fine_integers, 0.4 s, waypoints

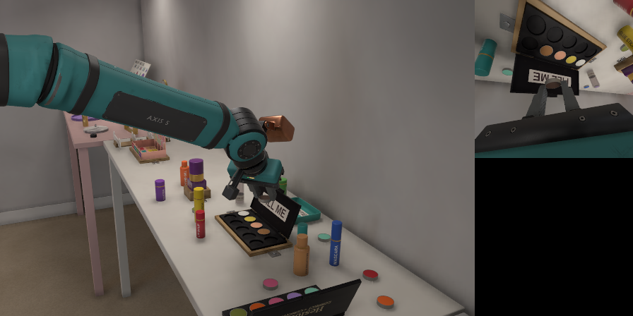R 764 -11 111, 57 24 -78, -38 93 1, 29. Camera 79 -654 492, 65 70 -30, 73 -68 0
76407,-1072,11076,-4749,24333,1772,2903

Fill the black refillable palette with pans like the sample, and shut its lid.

74412,-5091,6112,-4333,24449,1570,2710
